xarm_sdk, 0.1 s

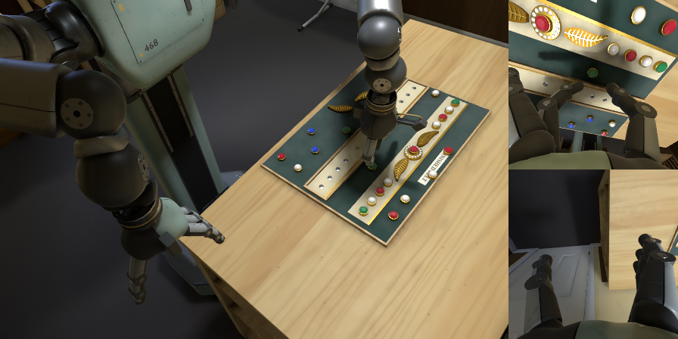R 510 -327 263, 0 0 -100, 0 100 0, 126, tips 0 -75 145, 23 74 147, 0 74 147, -23 74 147. L 557 183 81, 0 1 -100, 25 -97 -1, 34, tips 0 30 145, 23 -102 129, 0 -22 147, -23 -102 129. Base. Camera 849 -377 822, -51 36 -78, 71 69 -15
right.set_servo_cartesian([510.4, -327.5, 263.0, 179.9, -0.1, 180.0])
right.set_gripper_position(850)
right.move_thumb(0.0, -75.3, 145.1)
right.move_index(23.0, 73.6, 146.7)
right.move_middle(0.0, 73.6, 146.7)
right.move_ring(-23.0, 73.6, 146.7)
left.set_servo_cartesian([556.5, 183.1, 80.9, -179.6, 0.1, 14.7])
left.set_gripper_position(231)
left.move_thumb(0.0, 29.7, 145.2)
left.move_index(23.0, -102.1, 129.4)
left.move_middle(0.0, -22.2, 146.8)
left.move_ring(-23.0, -102.1, 129.4)
base.move(0.0, 0.0, 0.0)

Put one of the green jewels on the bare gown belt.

right.set_servo_cartesian([510.5, -327.5, 262.7, 180.0, 0.0, 180.0])
left.set_servo_cartesian([559.1, 185.2, 70.0, -179.9, -0.4, 15.4])
left.set_gripper_position(200)
left.move_thumb(0.0, 26.4, 145.1)
left.move_index(23.0, -103.1, 129.4)
left.move_middle(0.0, -21.8, 146.9)
left.move_ring(-23.0, -103.1, 129.4)
base.move(-0.1, 0.1, 0.0)
